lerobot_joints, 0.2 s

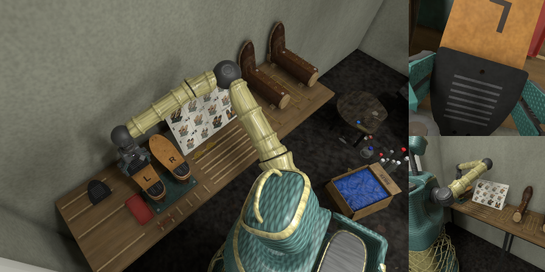R joints 118 31 65 102 -66 -75 -99, 718 -46 167, -4 3 -100, 31 95 2, 103. Torso joints 613. Base. Camera 125 256 1299, 30 -44 -84, -85 -53 -3
{"j1.pos": 117.8, "j2.pos": 30.5, "j3.pos": 64.6, "j4.pos": 102.3, "j5.pos": -65.6, "j6.pos": -75.1, "j7.pos": -99.3, "grip.pos": 92, "t1.pos": 612.5, "forward.pos": 0.0, "left.pos": 0.0, "turn_left.pos": 0.0}

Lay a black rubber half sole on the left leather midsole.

{"j1.pos": 117.5, "j2.pos": 30.5, "j3.pos": 64.4, "j4.pos": 102.2, "j5.pos": -65.6, "j6.pos": -74.9, "j7.pos": -99.4, "grip.pos": 84, "t1.pos": 612.5, "forward.pos": 0.0, "left.pos": 0.0, "turn_left.pos": 0.0}
